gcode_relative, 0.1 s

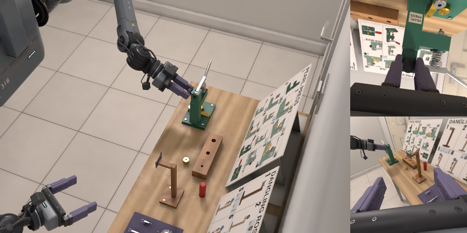R 410 -244 1057, 49 85 -21, 86 -50 0, 94. L 505 311 956, 89 -1 -46, 1 100 0, 26. Base. Camera 886 -755 2114, -25 61 -75, 93 37 0

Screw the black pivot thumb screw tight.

T2 G91 G1 X1.0 Y0.2 Z0.4 A0.0 B-4.7 C0.0 S26.4
